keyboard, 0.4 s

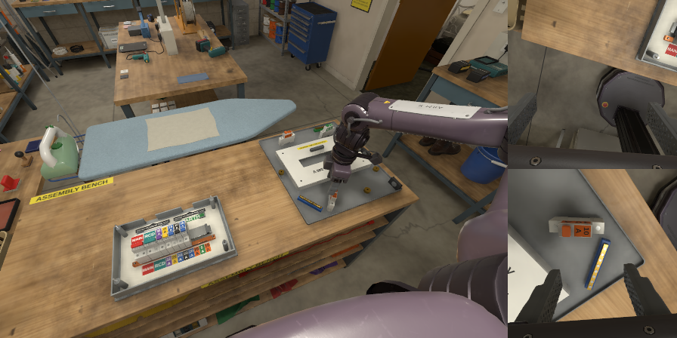R 260 587 449, -1 100 0, -21 -1 -98, 62. L -513 372 63, 0 100 0, 84 0 55, 110. Base. Head -21 49. Camera 1593, 0 75 66, 100 0 0

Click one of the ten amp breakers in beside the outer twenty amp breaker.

R> d39 f20 w10 e6
